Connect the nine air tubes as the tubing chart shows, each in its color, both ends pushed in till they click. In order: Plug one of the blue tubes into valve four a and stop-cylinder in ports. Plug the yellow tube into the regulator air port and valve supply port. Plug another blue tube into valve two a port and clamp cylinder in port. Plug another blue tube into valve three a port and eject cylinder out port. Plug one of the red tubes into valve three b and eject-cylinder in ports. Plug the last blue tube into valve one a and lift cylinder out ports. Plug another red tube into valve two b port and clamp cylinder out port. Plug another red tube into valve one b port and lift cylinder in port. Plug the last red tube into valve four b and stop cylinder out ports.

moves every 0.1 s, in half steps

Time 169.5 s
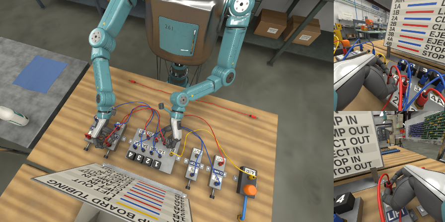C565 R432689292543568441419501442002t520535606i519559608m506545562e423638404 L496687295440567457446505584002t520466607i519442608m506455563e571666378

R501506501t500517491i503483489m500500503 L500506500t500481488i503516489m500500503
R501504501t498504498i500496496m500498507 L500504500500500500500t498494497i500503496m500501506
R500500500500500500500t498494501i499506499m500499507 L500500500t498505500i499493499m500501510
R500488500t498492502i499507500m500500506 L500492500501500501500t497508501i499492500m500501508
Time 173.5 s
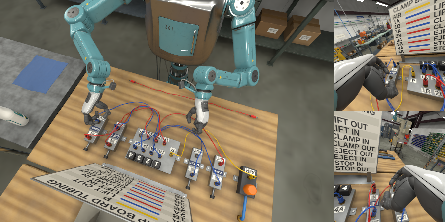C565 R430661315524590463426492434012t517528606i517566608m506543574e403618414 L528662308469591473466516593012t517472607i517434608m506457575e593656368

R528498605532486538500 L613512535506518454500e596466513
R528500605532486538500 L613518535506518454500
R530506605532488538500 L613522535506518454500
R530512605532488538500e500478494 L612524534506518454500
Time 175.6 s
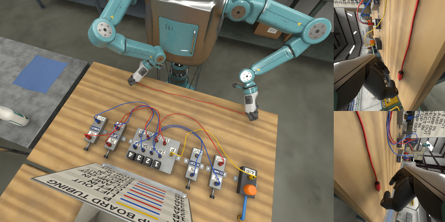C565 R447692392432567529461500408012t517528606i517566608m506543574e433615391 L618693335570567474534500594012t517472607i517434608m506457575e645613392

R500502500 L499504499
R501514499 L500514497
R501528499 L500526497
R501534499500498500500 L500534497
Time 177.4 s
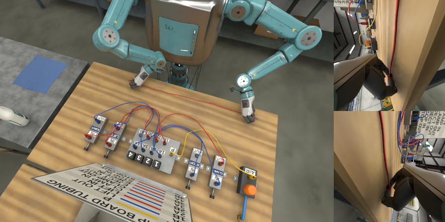C565 R447701391431567528462500407004t517532606i518560608m506543574e435622391 L617701334570567474534501594004t517468606i518440608m506457574e644622393

Rt501502498i501497498m500500498 Lt501498498i501503498m500500499
Rt501506497i501494497m500500497 Lt501495497i501506497m500500497
Rt501507497i501493496m500500497 Lt501492497i501507496
Rt501508497i501492496m500500497 Lm500500497
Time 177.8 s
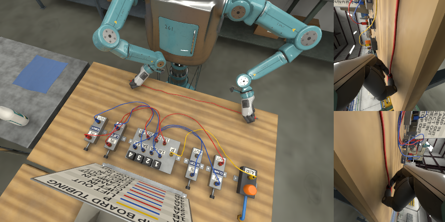C565 R447701391431567528462500407004t517533606i518560607m506543572e435622391 L618701334570567474534500594003t517467606i518440607m506457572e644622393

Rm500500497 Lt501492497i502509496m500500497
Rt501510496i502489495m500500497 L500502503t501490496i502511495m500500497
R501496501t503517491i504483490m500500497 L501496501t502483491i504518490m500500497
R501488501t503522487i505478486m500500497 L501490501t503478486i505522485m500500497
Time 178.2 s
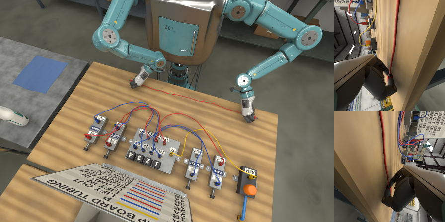C565 R447701391431567528462500407003t518533606i518559607m506543567e435622391 L618701334570567474534500594003t518467606i518441608m507457568e644621393

R499480501t503521487i505480487m500500497 L500482500t503479487i505521486m500500497
R497478500t501519489i504483490m500500497 L500478500t502481489i504518488m500500497
R499478499t500515492i502487493m500500497e497480497 L500478500t500485491i503514491m500500497
R500482500t500511494i502490495e502482496 L500480500t499488493i502510494m500500497
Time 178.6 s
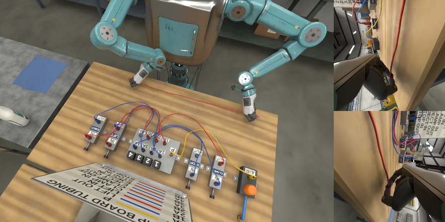C565 R447696391431567528462500407002t518534607i524557608m506544564e434619391 L618696334570567474534500594002t519467607i519443608m507457564e644617393

R503488500m500501498 L500488500m500499498
hold
R500500500
hold
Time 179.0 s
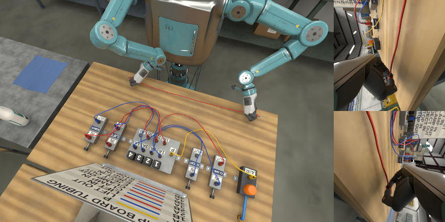C565 R447695391431567528462500407003t518533607i519558608m506545562e434618391 L618695334570567474534500594002t518467607i518442608m507456563e645616393

hold
hold
L500514500
L500528500
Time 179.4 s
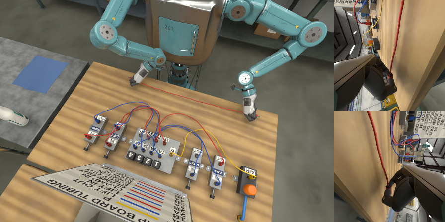C565 R447695391431567528462500407003t518533607i519558608m506545562e434618391 L618697334570567475534500594002t518467607i518442608m507456563e644617393

L500530500
L500522500
L500516500
L500514500
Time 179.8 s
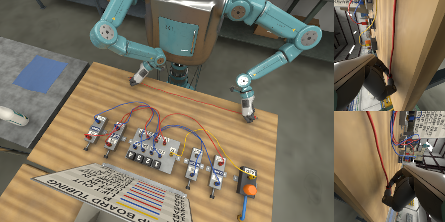C565 R447695391431567528462500407003t518533607i519558608m506545562e434618391 L618701334570567474534500594002t517466606i518442608m507456563e644621393

Lt502486492i503513492m500499500
Lt502484491i503515491
Lt503482490i504517489
Lt503480488i504519487
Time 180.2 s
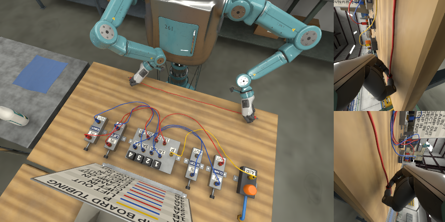C565 R447695391431567528462500407003t518533607i519558608m506545562e434618391 L618701334570567474534501594003t516466606i518442608m506455563e644622394

R502496496499500499500 Lt504477485i505522484
R505480482492504491500 L501502501
R507460464485508484500 L500492503
R511440447477512475500 L500480503
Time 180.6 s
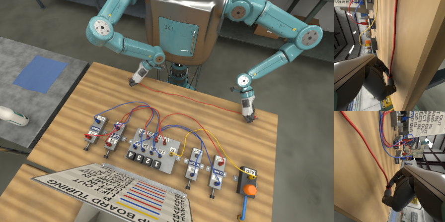C565 R448690386438574525458496409003t518533607i519558608m506545562e431614391 L617700334569567474534500594002t517466606i519442608m506455563e644621393

R511428438473512470500 L494466497500500503500t503480487i504519487
R513426431470514467500 L474442480501494518500t503484490i503516490m500499498
R515432427470514467500e465446521 L448418464500488535500t502488493i502512492
R516440423470514467500e474454519 L431408454499486547500t502489494i502511493m500500499
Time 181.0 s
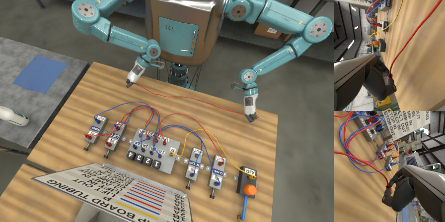C565 R452676371460591513448489416003t518533607i519558608m506545562e422602395 L610687329558578478529506596003t517466607i518442608m506454561e645613392

R518448419470514467500t501512493 L426410448500484551500m500501501
R518456413469514469500t501513493m500501501 L420420445502484552500
R520464409469514469500t502515491i503487492 L412432442502484552500t501488493i502512493
R521470408470514467500t502518489i503485490 L408446438502486552500t502485492i503514491e475566469
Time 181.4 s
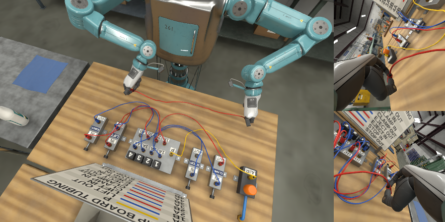C565 R457667352483598495436485425003t518533607i518558608m506545563e418598398 L591672318527595484513513598003t517466607i518442608m507455562e643613389

R521472408470514467500t503520487i504483489 L405458435500486551500t502483490i503516489e461582460
R520476406469514469500t503522485i505481487 L401464433499486550500t503481488i504518488e447582451
R522482405469514469500t503524483i505479485 L401468433502484550500t503479486i505520486
R522490405470514467500 L401474433500484551500t503477485i504522484
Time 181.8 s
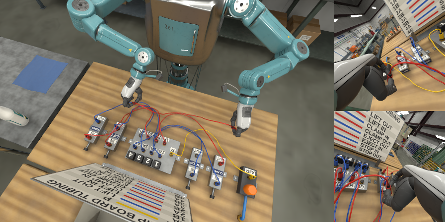C565 R463662331504597475425486436003t518534607i518558608m506545563e419600397 L569664303492599486497513599002t517466607i518442608m507455562e633630379

R522496405470514467500e516528488 L400480434499486550500
R523504406468512467500e522532485 L398488433499486550500t503477484
R523516412468514467500e528542486 L398498433499484550500
R517540430469514469500e524558491 L403512435500484551500
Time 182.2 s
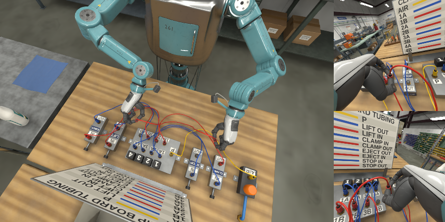C565 R468663310522586453416492446003t518534607i518558608m506545563e424607394 L546662289459590484482509598002t517466607i519442608m507455562e615642369

R514566453469514469500e518572499 L412530442500484551500
R508586473473512470500e514582506 L438568459499484550500
R508586485478508476500e514584512 L464596476498486545500
R506568495486504488500e511574515 L488590490499490528500
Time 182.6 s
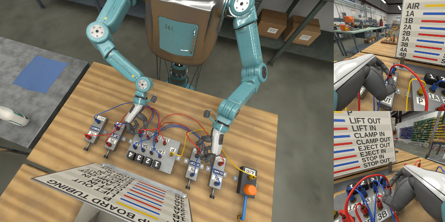C565 R470679304533571438411500454003t518534607i518558608m506545563e428623395 L533675281433572480471500596002t517466607i519442609m507455562e603653371

R503544500t503524483i505477483e509554513 L500564497
R500522500t503522486i505480486m500500499e505528509 L501532501499498501500t503477485
R500508500t502518489i504483489m500500498 Lt503480488i504519487
Rt501514492i502486492 L503502500t502484491i503516490m500499499
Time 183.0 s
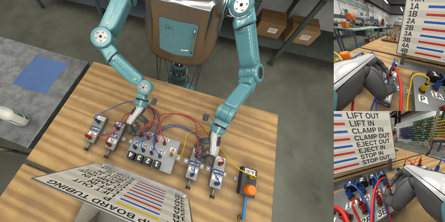C565 R470683304533570437411500454003t518534607i518558608m506545562e429630397 L533681281432570478470500595002t517466607i518442609m507455562e601657373

Rt501513493i503488493 Lt501487493i502513493
hold
Lt502487493m500501501
Ri494490495m500500501
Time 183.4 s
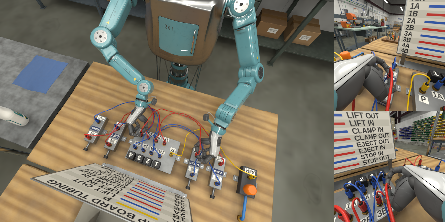C565 R470683304533570437411500454000t516535606i527556608m506545561e429630397 L533681281432570478470500595002t517466607i521443609m507455562e602657373

hold
hold
Ri499487492
hold
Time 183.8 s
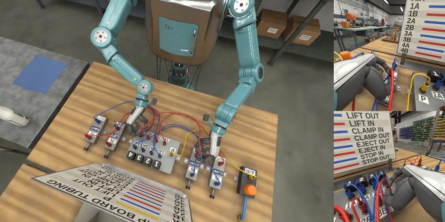C565 R470683304533570437411500454002t517535607i521558609m506545562e429630397 L533681281432570478470500595002t517466607i521443609m507455562e602657374

hold
hold
hold
hold
hold
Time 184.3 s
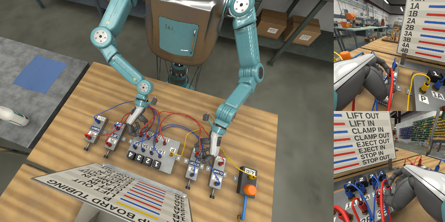C565 R470683304533570437411500454002t517535607i522558609m506545562e429630397 L533681281432570478470500595002t517466607i521443609m507455562e602657374

hold
R496502501502502496500 L501504499503500494500
R491504502505502493500 L506506497506500489500
R489506502505500493500 L506506497506500486500
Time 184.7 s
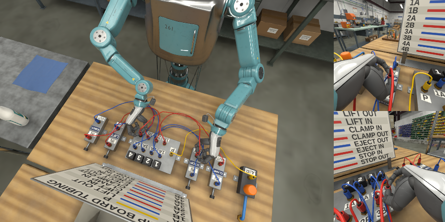C565 R469683304534570438411503455002t517535607i522558609m506545562e428630397 L534682281436574480470499595002t517466607i521443609m507455562e601656372

R490506504504498496500 L506506497506500486500
R494504503503500497500 L504502499503500492500
hold
hold
hold
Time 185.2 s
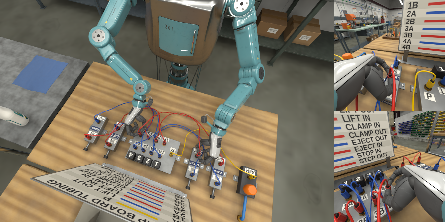C565 R467684305536571439411505455002t517535607i522558609m506545562e427630398 L535683281440578482470499595002t517466607i521443609m507455562e601655371

hold
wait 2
R500504500 L499506499
R500508500499500501500 L499510499
R500512500 L500514500
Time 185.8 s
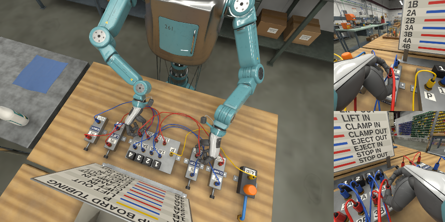C565 R467685305535570438411505455002t517535607i522558609m506545562e427631398 L534684280440578482470499595002t517466607i521443609m507455562e600655371

R500514500 L500514500501500499500
R500512500 L499514501
R501514501503500500500t502514492i500486491 L500516503t502486493i500514492
R501518501t502517491i500484490 L501518501t502484491i500516490
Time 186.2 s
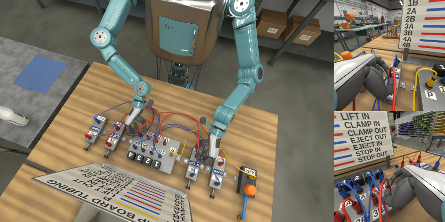C565 R467687305535571438411505455003t518534607i519558609m506545562e428632398 L535686281440578481470499595002t518466606i519442609m507455562e600656371

R503520503t502519489i502482488 L501522501504500499500t502481490i502518488
R504520502t502521487i505479486 L500522503t502479488i504520485
R504516502t502523485i505477483 L498520504t502477486i505522483
R504514502t503525484i506476482 Lt503475484i506524481
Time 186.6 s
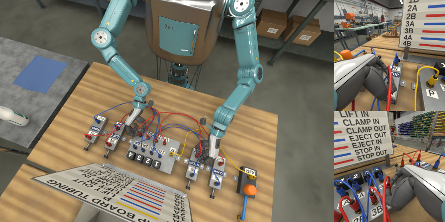C565 R467688305535571438411504455002t519535606i518558609m506545562e428633398 L535687281440578482470498595002t518466606i519442609m507455562e600656371

Li505524481
hold
hold
R506512500
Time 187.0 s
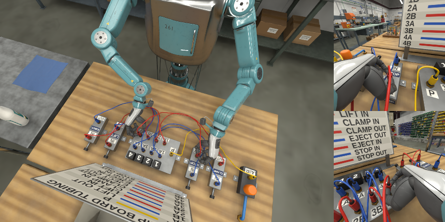C565 R467688305535571438411504455002t519535606i518558609m506545562e428633398 L535687281440578482470498595002t518465606i519442609m507455562e600656372

hold
R506514500
R504516502
R504520502
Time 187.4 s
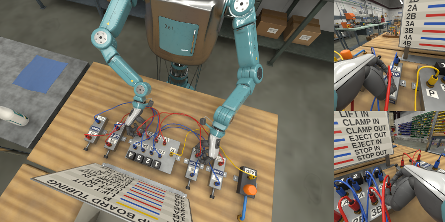C565 R467688305535571438411504455002t520535607i518558609m506545562e428633398 L535687281440578482470498595002t518465606i519442609m507455562e600656372

R503526503503500500500
R503524503
R503524503
hold
hold
